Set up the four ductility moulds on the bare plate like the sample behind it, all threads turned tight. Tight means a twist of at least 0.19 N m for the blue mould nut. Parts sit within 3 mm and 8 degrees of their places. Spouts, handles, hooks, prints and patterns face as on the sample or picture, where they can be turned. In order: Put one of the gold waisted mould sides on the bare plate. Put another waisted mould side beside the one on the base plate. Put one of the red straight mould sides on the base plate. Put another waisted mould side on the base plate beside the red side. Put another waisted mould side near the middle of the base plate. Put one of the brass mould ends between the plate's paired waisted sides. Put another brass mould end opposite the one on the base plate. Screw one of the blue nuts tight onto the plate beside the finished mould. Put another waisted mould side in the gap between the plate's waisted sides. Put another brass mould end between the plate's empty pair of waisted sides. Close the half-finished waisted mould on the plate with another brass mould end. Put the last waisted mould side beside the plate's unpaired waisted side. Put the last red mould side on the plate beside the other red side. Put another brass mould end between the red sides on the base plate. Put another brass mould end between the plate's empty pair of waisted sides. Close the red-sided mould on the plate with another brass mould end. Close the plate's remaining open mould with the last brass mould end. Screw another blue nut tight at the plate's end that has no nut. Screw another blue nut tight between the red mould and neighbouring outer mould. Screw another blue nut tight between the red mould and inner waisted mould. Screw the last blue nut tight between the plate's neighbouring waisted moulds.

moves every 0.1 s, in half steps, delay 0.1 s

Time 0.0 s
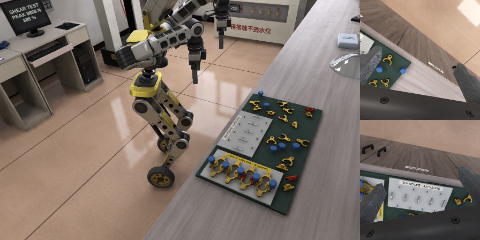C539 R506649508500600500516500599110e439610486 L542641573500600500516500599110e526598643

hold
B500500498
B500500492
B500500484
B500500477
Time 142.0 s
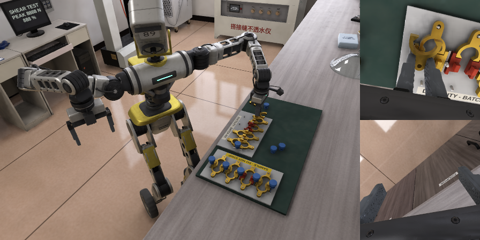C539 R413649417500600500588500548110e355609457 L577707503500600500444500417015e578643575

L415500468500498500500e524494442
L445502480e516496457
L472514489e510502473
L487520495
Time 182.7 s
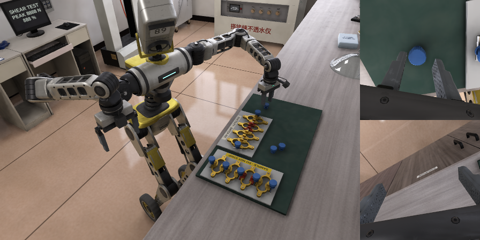C539 R437649410500600500575500566110e372609436 L597708528500600500417500444040e569643593

hold
L497500501500500500500
hold
L500500500
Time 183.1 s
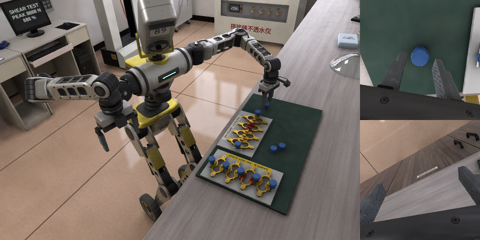C539 R437649410500600500575500566110e372609436 L597708528500600500421500438040e569643594

hold
L500506500
L500518500
L501524498
L501520498
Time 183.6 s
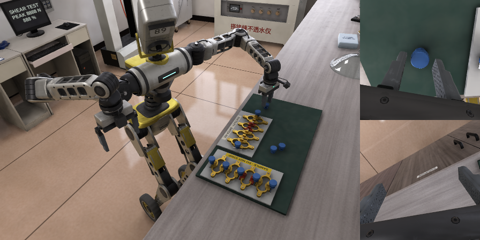C539 R437649410500600500575500566110e372609436 L597711528500600500421500438040e569643594

L500510500
hold
hold
hold
L502500501500500500460
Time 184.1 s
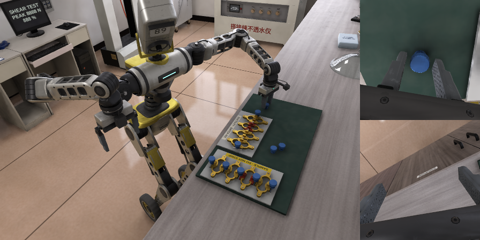C539 R437649410500600500575500566110e372609436 L597713528500600500421500439040e569644593

hold
L500500500
hold
hold
hold
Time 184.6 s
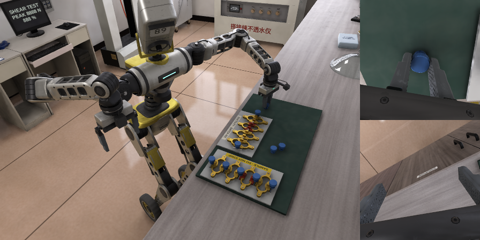C539 R437649410500600500575500566110e372609436 L597713528500600500421500438026e569644593

L500490500
L500470500
L497458494500490500500
L486460484500472500500
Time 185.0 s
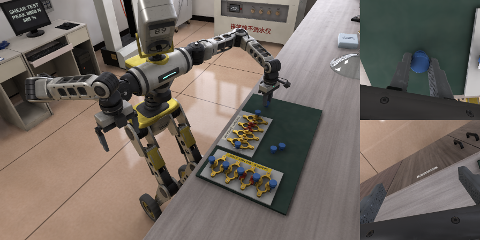C539 R437649410500600500575500566110e372609436 L597709528500600500422500438026e569643594

L477462470500450500500
L470464459500428500500
L463474451500416500500
L461490450500412500500
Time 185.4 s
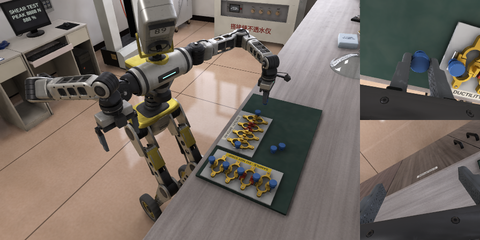C539 R437649410500600500575500566110e372609436 L592700521500600500456500410026e571643591

L461498450500412500500
L463500451499412502500
L463500451499412502500e520498458
L461500450500412500500
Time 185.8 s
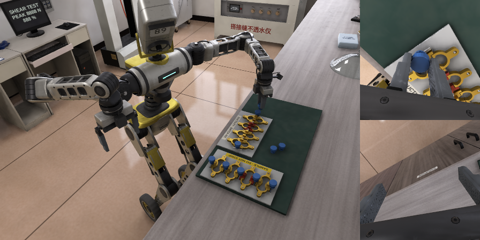C539 R437649410500600500575500566110e372609436 L583700509500600500521500402026e575645583

L461500450500412500500
L463502451500412500500
L470506459500426500500
L478514473500448500500
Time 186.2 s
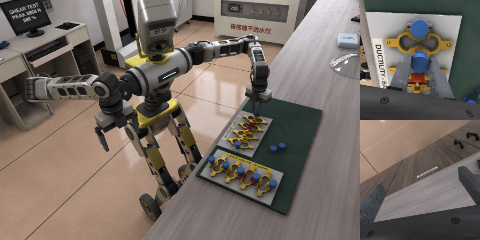C539 R437649410500600500575500566110e372609436 L575700498500600500576500435026e579645572

L486520484499468502500
L493522492499482502500
L496516495500492500500
L498508499
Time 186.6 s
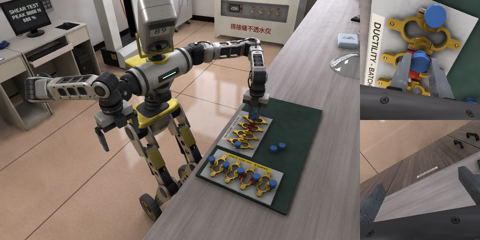C539 R437649410500600500575500566110e372609436 L572704495499600500589501454026e580647567

L500502500
hold
hold
L500504500
L500510500
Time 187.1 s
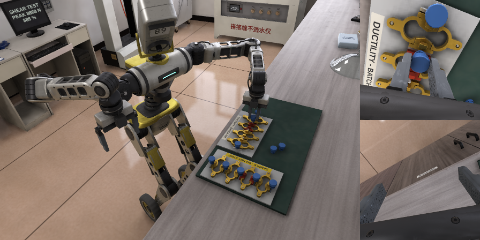C539 R437649410500600500575500566110e372609436 L572705495500600500589500454026e580647567

L500512500
L500510500
L500508500
L500506500500508500500
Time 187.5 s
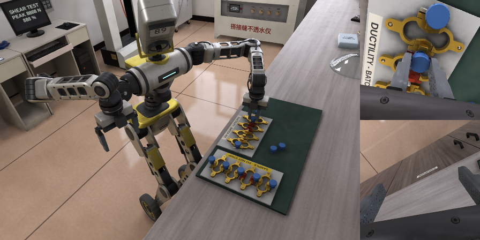C539 R437649410500600500575500566110e372609436 L572707495500600500589500454026e580648567

L500504500500550500500
L500502500500594500500
L500502500500612500500e501492498
L500502500500616500500
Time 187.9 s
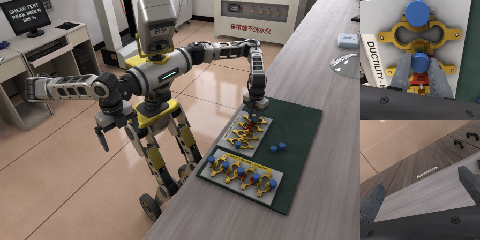C539 R437649410500600500575500566110e372609436 L572708495500600500557500418026e580648567

L500502500500616500500
L500502500500616500500
L500502500500618500500
L500502500500618500500
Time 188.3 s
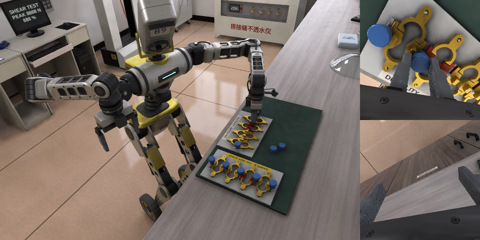C539 R437649410500600500575500566110e372609436 L572708495500600500472500404026e580648567

L500502500500616500500e501494503
L500502500500616500500
L500502500500616500500
L500502500500616500500
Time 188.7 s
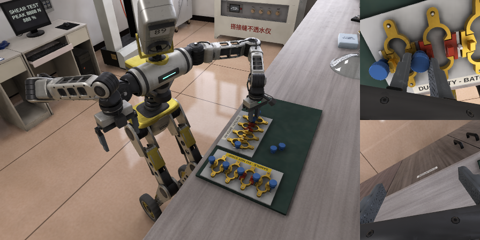C539 R437649410500600500575500566110e372609436 L572708495500600500408500461026e580647567

L500502500502618501500
L502502501502618501500e501494503
L502502501500616500500
L502502501500616500500
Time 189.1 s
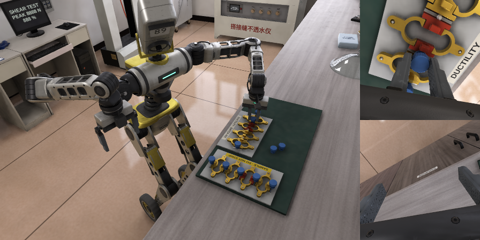C539 R437649410500600500576500566110e372609436 L572708495500600500412500548026e580647567

L502502501502616501500
L502502501502616501500
L502502501500618500500e500494500
L502502501500618500500
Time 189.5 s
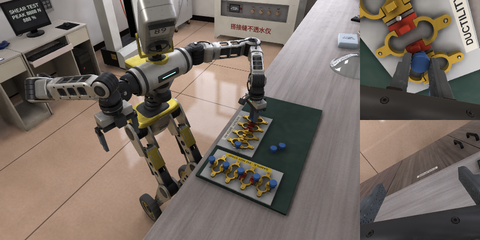C539 R437649410500600500575500566110e372609436 L572708495500600500482500598026e580647567

L502502501502616501500
L502502501502616501500
L502502501500616500500
L500502500501616498500e501496498
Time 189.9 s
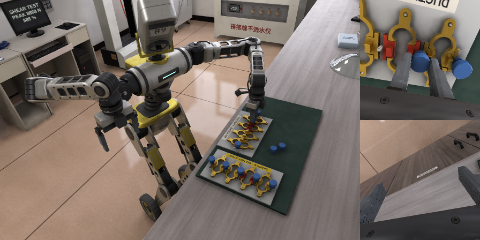C539 R437649410500600500575500566110e371609436 L572708495500600500566501576026e580646567

L501502498501616498500
L501502498500610500500
L501502498500568500500
L500502500500524500500
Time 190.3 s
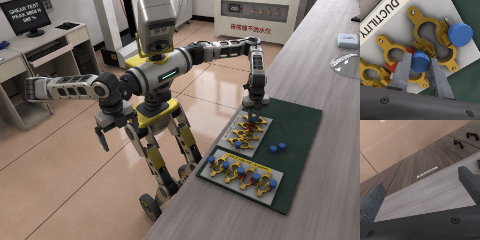C539 R437649410500600500575500566110e372609436 L572708495500600500600500504026e580646567

hold
hold
L500502500500482500510
L500500500500462500509
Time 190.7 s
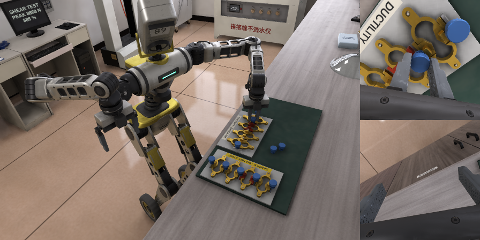C539 R437649410500600500575500566110e371609436 L572708495500600500600500501031e580646567

L500500500500430500500
L500500500500398500500e500496496
L500500500500386500500
L500500500500384500500
